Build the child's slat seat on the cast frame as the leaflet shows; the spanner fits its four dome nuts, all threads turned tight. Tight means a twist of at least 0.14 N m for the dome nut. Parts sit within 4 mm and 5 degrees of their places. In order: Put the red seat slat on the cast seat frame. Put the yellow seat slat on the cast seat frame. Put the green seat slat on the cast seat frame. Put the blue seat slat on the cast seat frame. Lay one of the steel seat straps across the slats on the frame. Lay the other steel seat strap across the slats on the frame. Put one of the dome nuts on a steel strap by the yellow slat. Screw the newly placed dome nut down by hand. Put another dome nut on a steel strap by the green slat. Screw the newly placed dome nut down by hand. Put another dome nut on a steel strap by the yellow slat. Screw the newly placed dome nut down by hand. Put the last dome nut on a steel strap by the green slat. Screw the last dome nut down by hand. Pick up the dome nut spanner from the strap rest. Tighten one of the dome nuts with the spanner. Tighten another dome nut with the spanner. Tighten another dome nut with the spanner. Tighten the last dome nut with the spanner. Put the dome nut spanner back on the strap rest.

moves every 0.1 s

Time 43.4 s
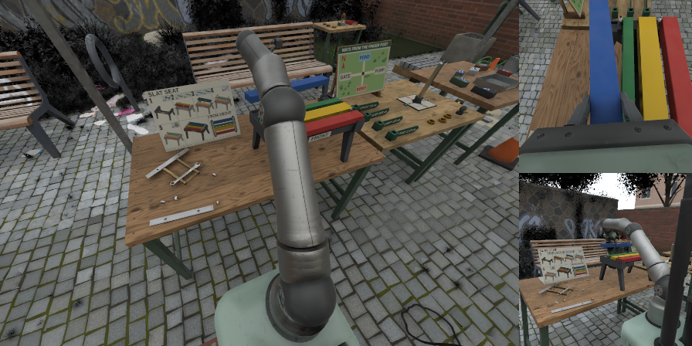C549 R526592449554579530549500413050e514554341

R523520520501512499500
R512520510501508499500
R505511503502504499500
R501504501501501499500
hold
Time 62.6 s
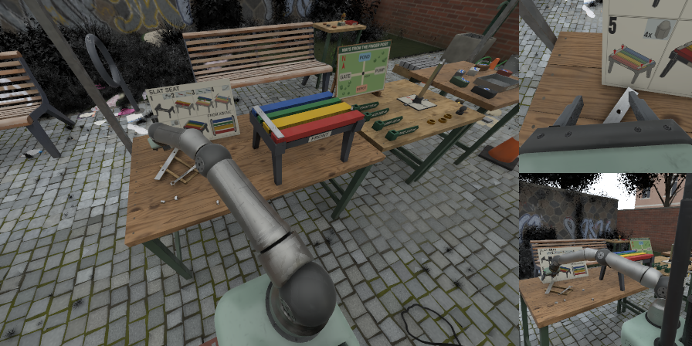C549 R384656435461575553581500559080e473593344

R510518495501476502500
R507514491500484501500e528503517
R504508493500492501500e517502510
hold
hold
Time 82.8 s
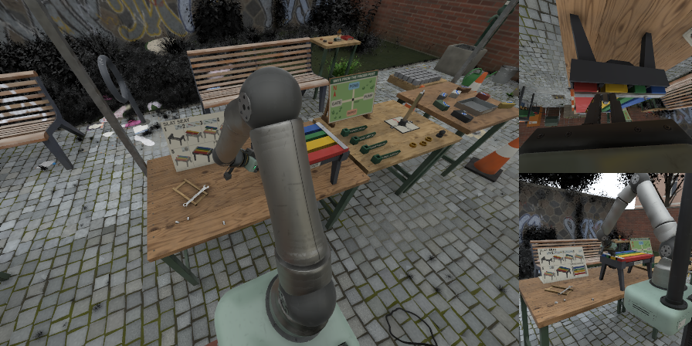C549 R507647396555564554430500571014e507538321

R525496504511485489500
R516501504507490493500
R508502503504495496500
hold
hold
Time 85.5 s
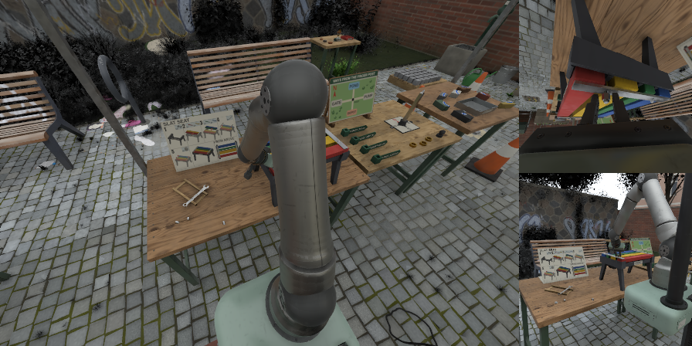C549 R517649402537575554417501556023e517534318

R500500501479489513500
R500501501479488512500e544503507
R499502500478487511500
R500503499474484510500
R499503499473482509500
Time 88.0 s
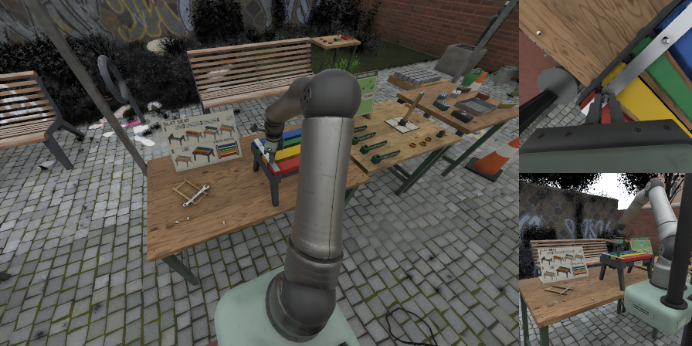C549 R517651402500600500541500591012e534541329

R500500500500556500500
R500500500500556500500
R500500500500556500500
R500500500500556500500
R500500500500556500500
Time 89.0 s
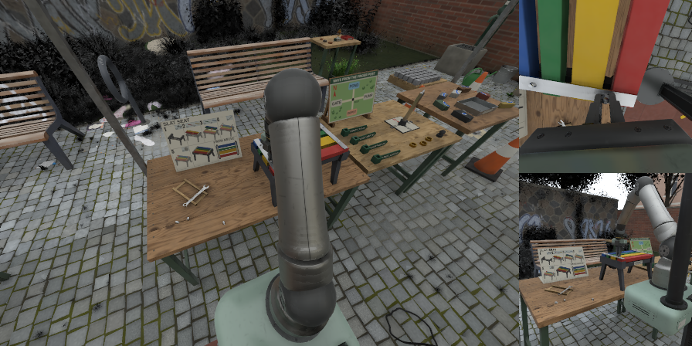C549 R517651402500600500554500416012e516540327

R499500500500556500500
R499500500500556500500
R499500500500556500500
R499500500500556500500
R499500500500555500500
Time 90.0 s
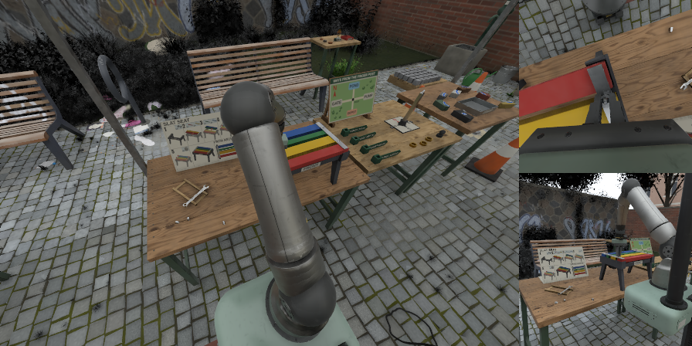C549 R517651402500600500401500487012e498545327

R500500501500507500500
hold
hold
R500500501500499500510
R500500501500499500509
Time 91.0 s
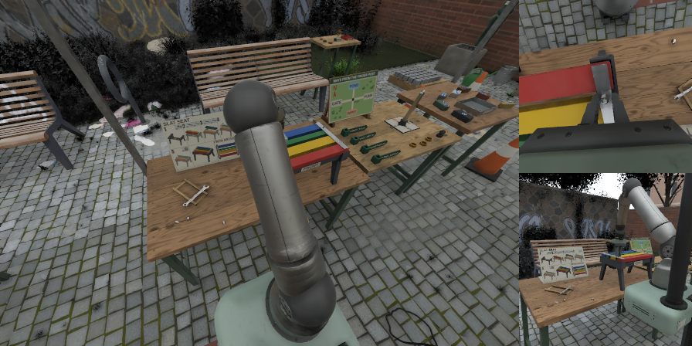C549 R517651402500600499405500468021e499545327

R500500500500442500500
R500500500500441500500
R500500500500441501500
R500499500500441501500
R500500500500441500500
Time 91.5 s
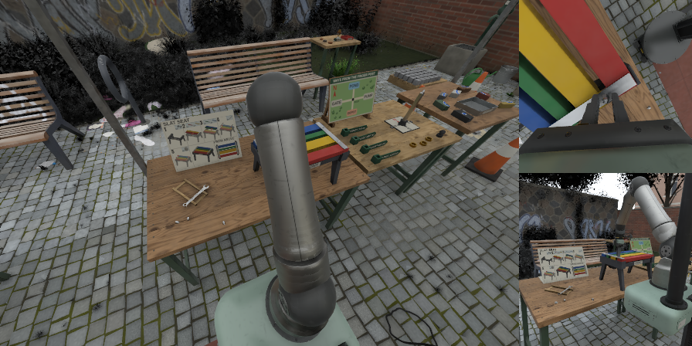C549 R517651402500600500498500400021e509542327

R500500500500442500500
R500500500500442500500
R500500500500441500500
R500500500500441500500
R501500500500441500500
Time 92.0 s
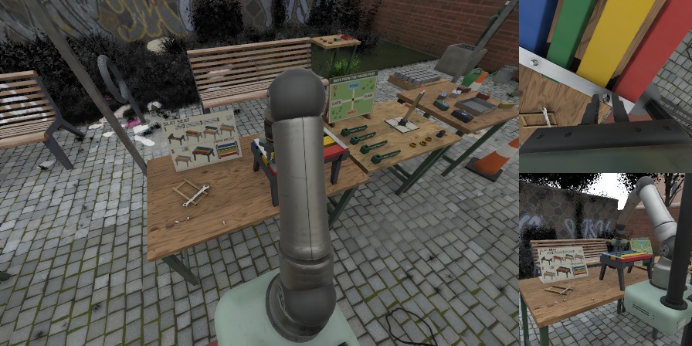C549 R517651402500600500584500445021e518540327

R500500500499442500500e521499502
R500500500499442500500
R500500501500441501500
R500500500500441501500
R500500500500441500500
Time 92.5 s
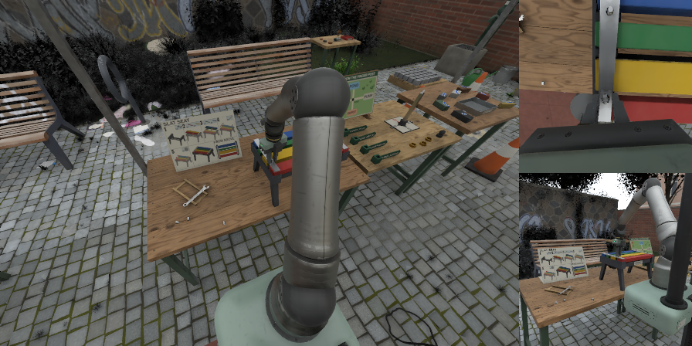C549 R517651402500600500586500552021e529541328

R500500500500441500500
R500500500500442500500
R500500500500442500500
R500500500500441500500
R500500500500441500500
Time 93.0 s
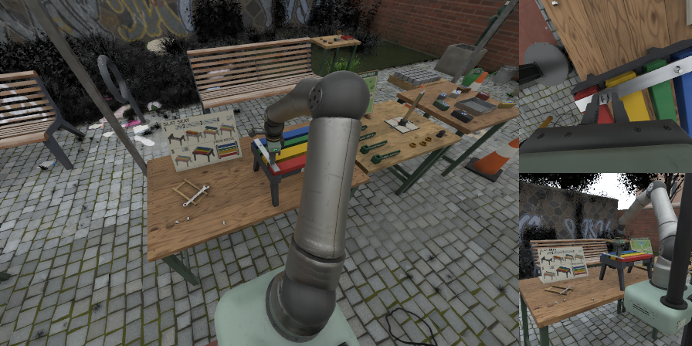C549 R517651402500600500479500598021e538542329

R500500500500441500500
R500500500500442500500
R500500500500442500500
R500501500500441500500
R500501500500441501500
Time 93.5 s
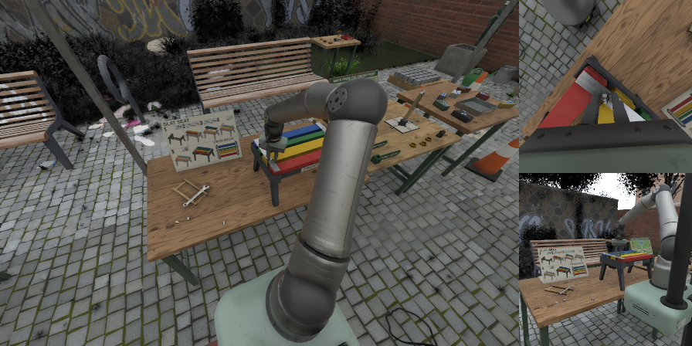C549 R517651402500600500403500524021e547545331

R500500499500451501500
R500500500500474500500
R500500500500492500500
R500500500
hold
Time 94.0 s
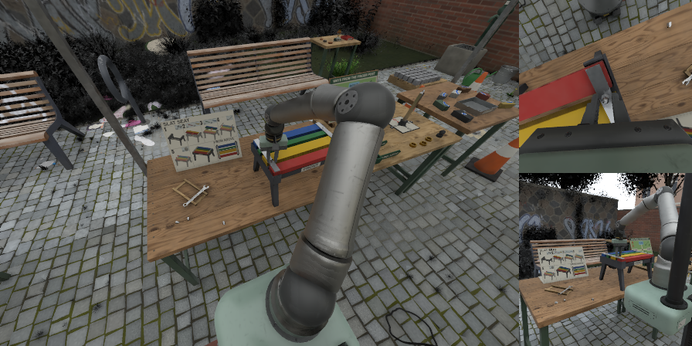C549 R517651402500600500401500489021e552547331

R500500500500501500479
hold
hold
hold
R500500500500509500500
R500500500500532500500
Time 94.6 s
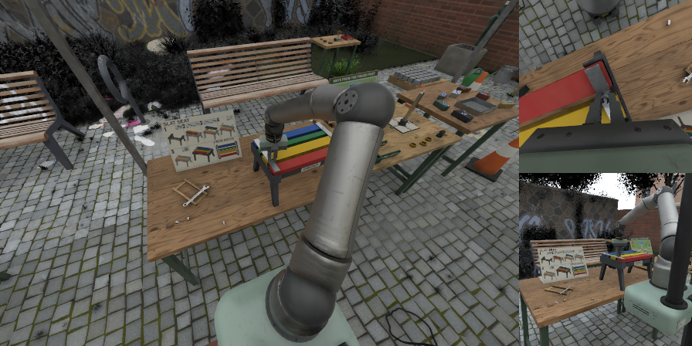C549 R517651402500600500400500495012e551547331

R500500500500551500500
R500500500500558500500
R500500500500559500500
R499500500499559500500
R499500500499558500500
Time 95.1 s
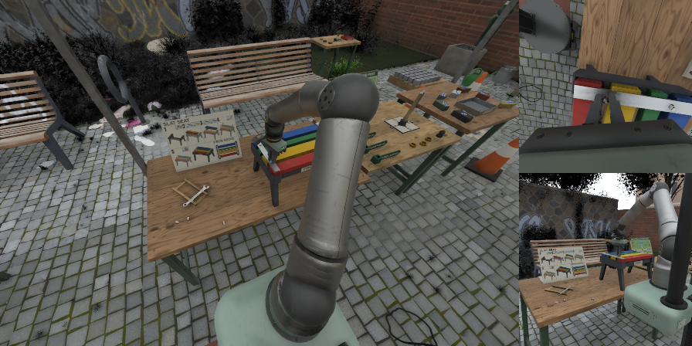C549 R517651402500600500447500585012e541543330

R499500500500558499500
R500500500500559499500
R499500500500559500500
R499500500500558500500e487498499
R499500500500558500500
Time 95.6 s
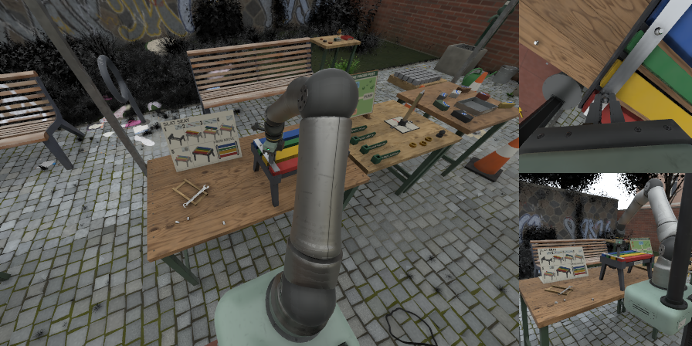C549 R517651402500600500553500585012e532541329

R500500500500559500500
R499500500500559500500
R500500500500559500500
R500500500500558500500
R500500500500558500500
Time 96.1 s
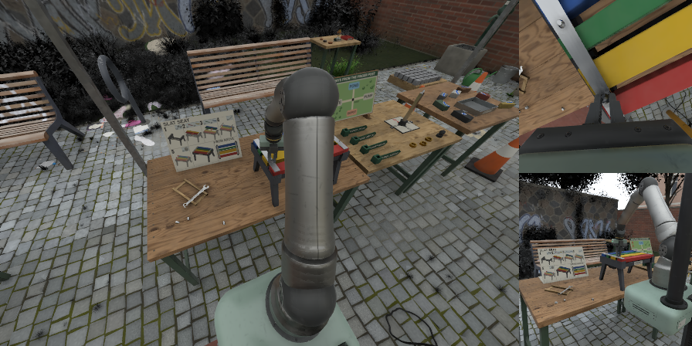C549 R517651402500600500600500500012e523540328

R500500500500559500500
R500500500500559500500
R500500500500559500500
R500500500500559500500
R500500500500558500500
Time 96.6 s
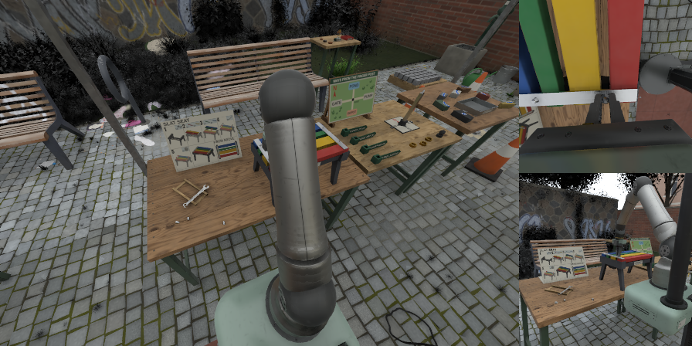C549 R517651402500600500533500406012e513541327

R500500500500558500500
R500500500500559500500
R500500500500559500500
R500500500500559499500
R500500500500559499500
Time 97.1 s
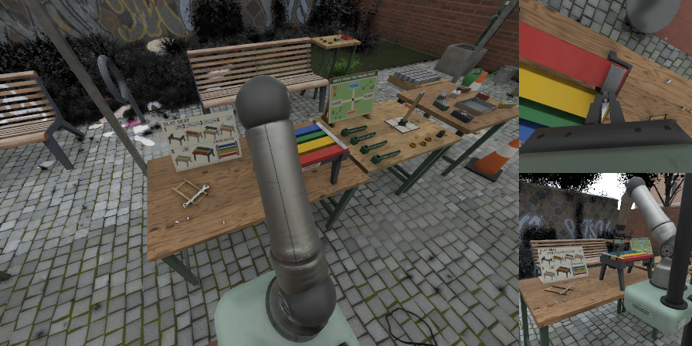C549 R517651402500600500429500429012e503543327

R500500500500558500500
R500500500500549500500
R500500500500526500500
R500500500500508500500
hold
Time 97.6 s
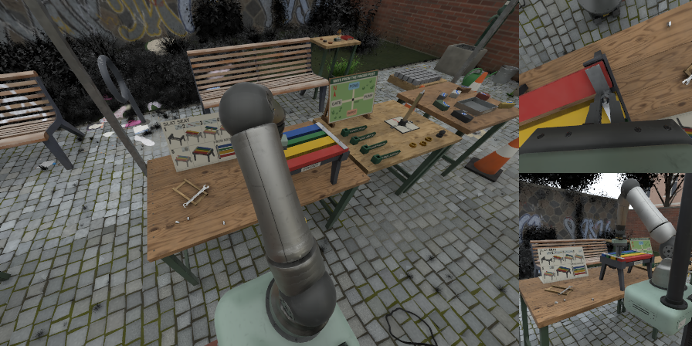C549 R517651402500600500400500490012e497546327

hold
R500500500500499500510
R500500500500499500509
hold
hold
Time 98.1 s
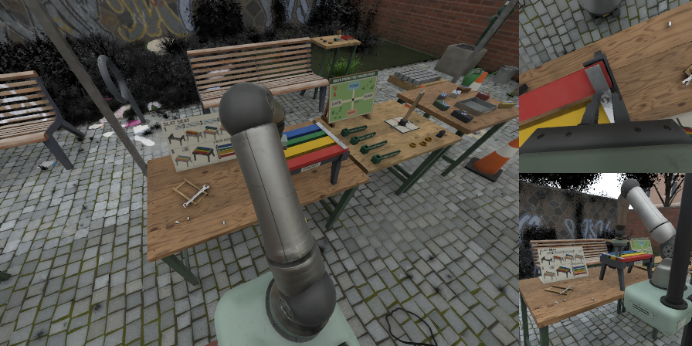C549 R517651402500600500401500489021e497546327

R500500500500491500500
R500500500500468500500
R500500500500449500500
R500500500500442500500
R500500500500441500500
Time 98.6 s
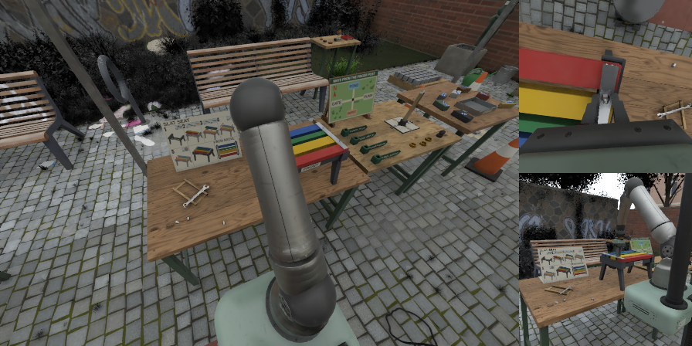C549 R517651402500600500421500439021e503544327

R500500500500442500500
R500500500500442500500
R500500500500441500500
R500500500500441501500
R500500500500441501500e522497501
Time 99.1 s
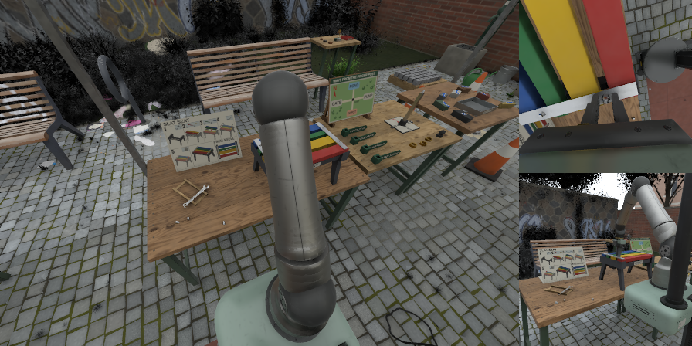C549 R517651402500600500531500405021e513541327

R500500500500442500500
R500500500500442500500
R500500500500441500500
R501500500500441500500
R500500500500441500500
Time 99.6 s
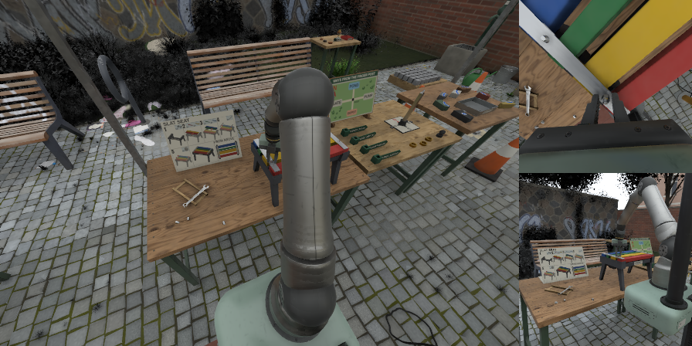C549 R517651402500600500599500487021e523540328

R499500500500442500500
R500500500500442500500
R500500500500441500500
R500500500500441500500
R500500500500442500500
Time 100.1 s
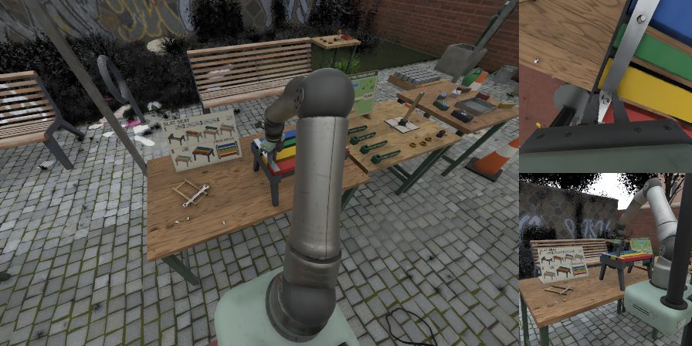C549 R517651402500600500555500584021e532541329

R500500500500441500500
R500500500500441500500
R500500500500442500500
R500500500500442500500
R500500500500441500500e522507503
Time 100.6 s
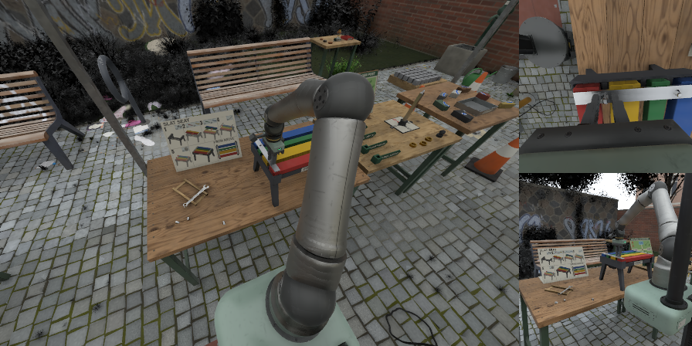C549 R517651402500600500449500586021e541543330

R500500500500441500500
R501500500500441500500
R500500500500441500500
R500501500500451500500
R500500500500474500500
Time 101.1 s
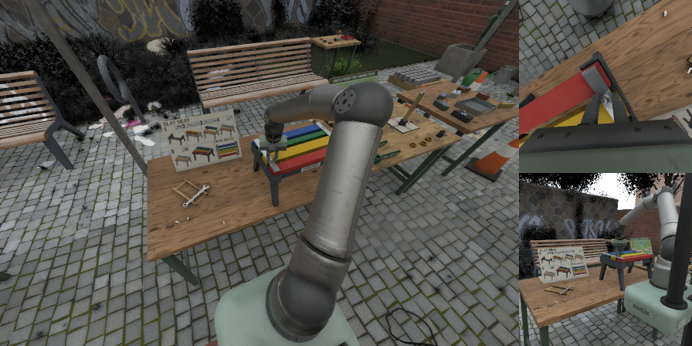C549 R517651402500600500400500496021e552547331

hold
hold
hold
R500501500500500501479
hold
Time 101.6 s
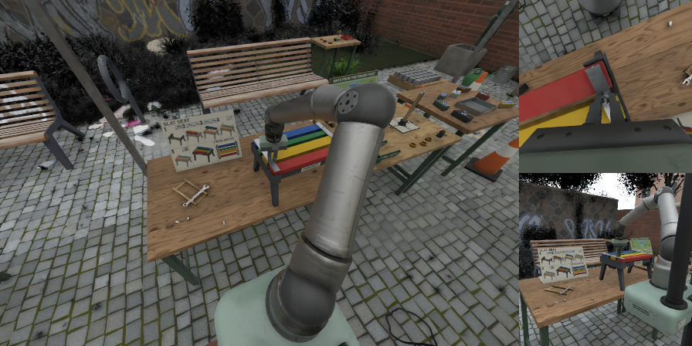C549 R517651402500600500401500490012e552548331

hold
hold
R500500500500509500500
R500500500500532500500
R500500500500551500500
R500500500500558500500
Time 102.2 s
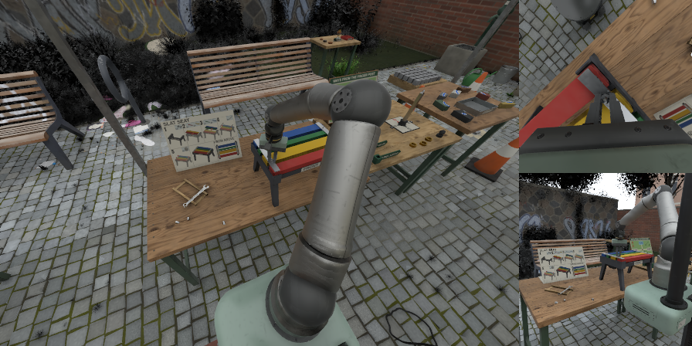C549 R517651402500600500406500533012e548546331

R500500500500559500500
R499500500499559500500
R499500500499559500500
R499500500500558499500
R499500500500558499500
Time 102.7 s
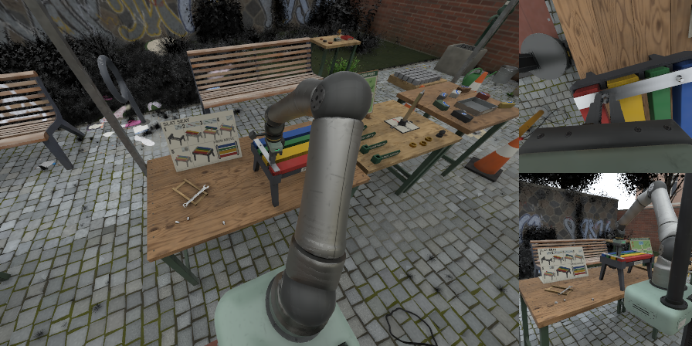C549 R517651402500600500489500599012e537542329

R499500500500558500500
R499500500500559500500
R499500500500559500500
R499500500500559500500
R499500500500558500500
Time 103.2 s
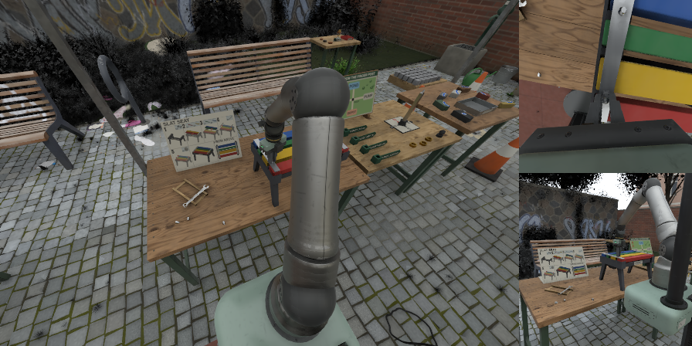C549 R517651402500600500585500553012e527541328

R500500500500558500500
R500500501500559500500
R500500501500559500500
R500500501500559500500
R500500500500559500500
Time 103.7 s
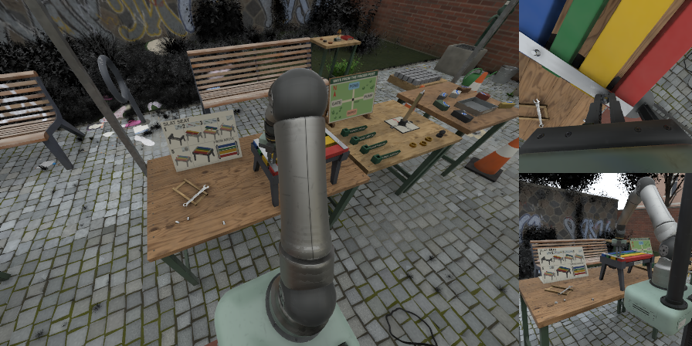C549 R517651402500600500590500457012e518541328

R500500500500559500500e487501499
R500500500500559500500
R500500500500558500500
R500500500500558499500
R500500500500559499500
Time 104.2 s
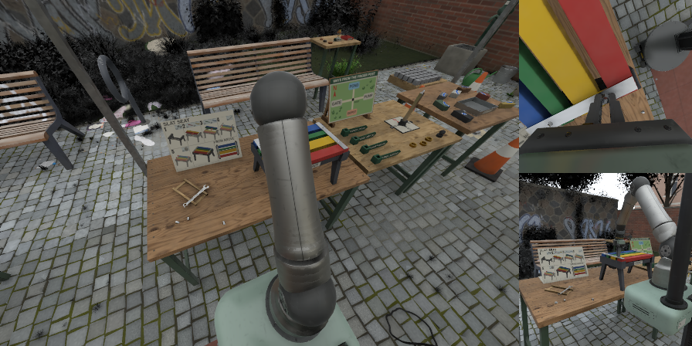C549 R517651402500600500489500401012e510542327

R500500500500559500500
R500500500500558500500
R500500500500559499500
R500500500500559499500
R500500500500549500500
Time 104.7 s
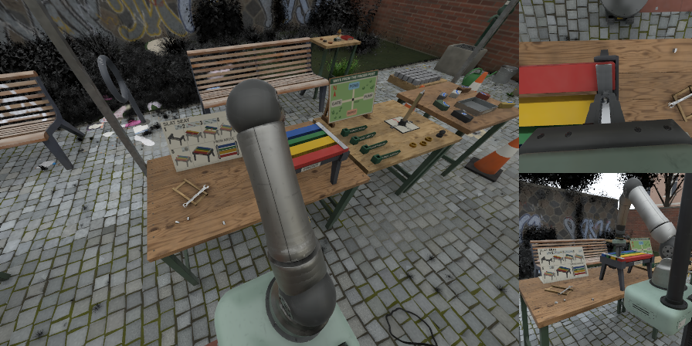C549 R517651402500600500406500467012e499545327

R500500500500526500500
hold
hold
R500500500500500500510
R500500500500500500509
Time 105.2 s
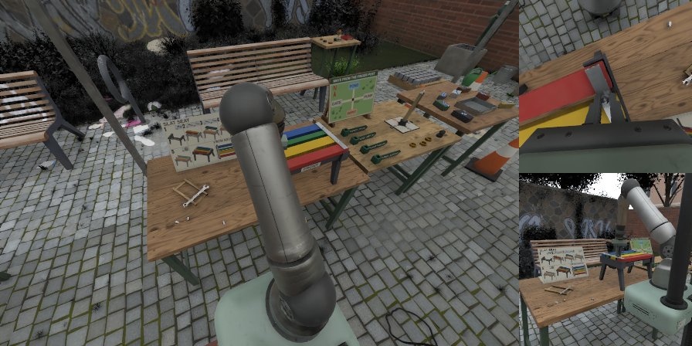C549 R517651402500600500401500490022e497546327

R500500500500498499500
R500500500500480500500
R500500500500456500500
R501500500500444500500
R500500500500442500500
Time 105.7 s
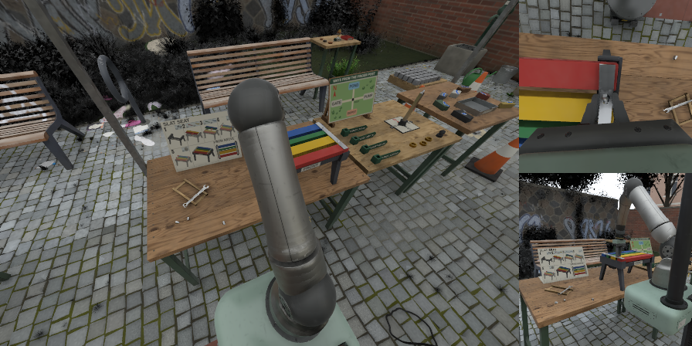C549 R517652402500600500421500439021e502544327

R500500500500442500500
R500500500500441500500
R500500500500441500500
R500500500500441500500
R500500500500441501500
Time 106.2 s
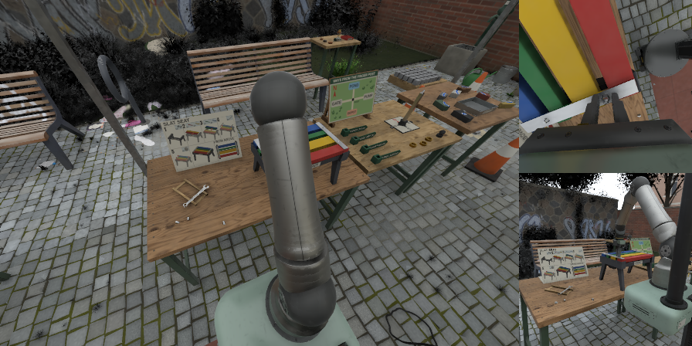C549 R517652402500600500520500402021e512541327

R500500500499441500500
R500500500500442500500
R499500500500442500500
R501500500500441500500
R500500500500441500500
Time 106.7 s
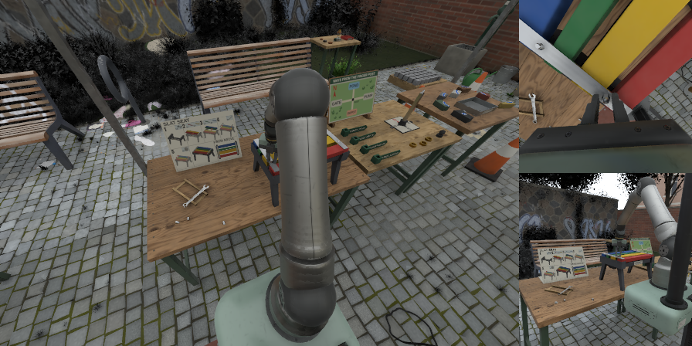C549 R517652402500600500594500465021e521540328

R500500500500442500500e520500502
R500500500499442500500
R500500500499441500500
R500500500500441500500
R500500500500442500500
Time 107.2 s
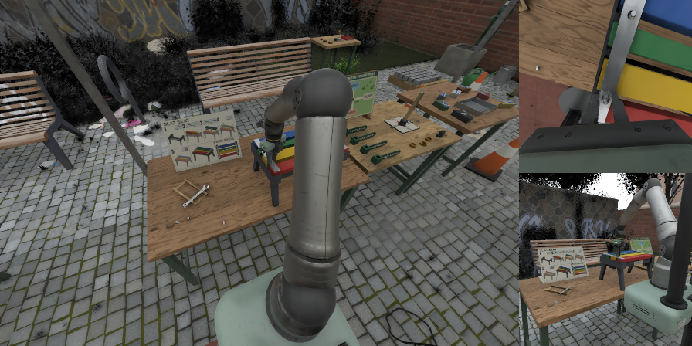C549 R517652402500600500564500577021e531541329

R500500500500441500500
R500500500500441500500
R500500499500442501500
R500500500500442501500
R500500500500441500500
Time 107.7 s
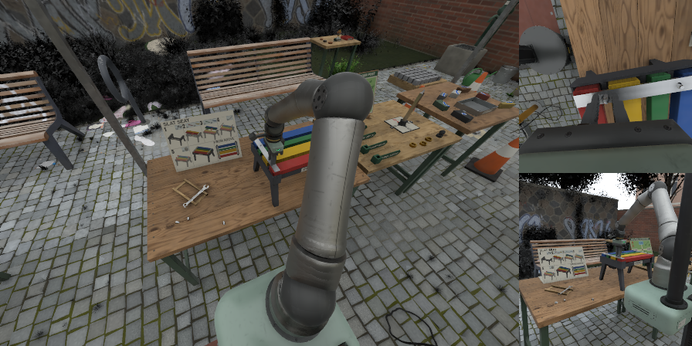C549 R517652402500600500459500591021e541543330

R500500500500441500500
R500500500500441500500
R500501500500442500500
R500500500500443500500
R500500500500461500500
